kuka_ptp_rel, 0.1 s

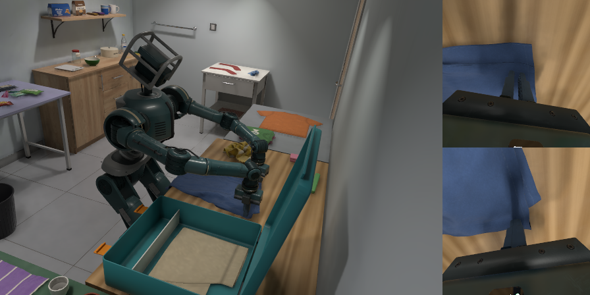R joints 87 19 -100 57 -86 79 -52, 596 -151 795, 0 0 -100, 100 -1 0, 0. L joints 76 14 -79 62 -105 90 124, 570 78 797, 1 -1 -100, 98 -22 1, 10. Torso joints 303. Base. Camera 809 -1247 1646, -27 85 -45, 93 35 9

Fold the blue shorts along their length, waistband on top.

R: PTP_REL {A1 -0.11, A2 -0.82, A3 0.10, A4 -1.45, A5 0.11, A6 0.11, A7 -0.63}
R: GRIP(0.4)
L: PTP_REL {A1 -0.01, A2 0.39, A3 0.03, A4 0.14, A5 0.04, A6 -0.01, A7 -0.25}
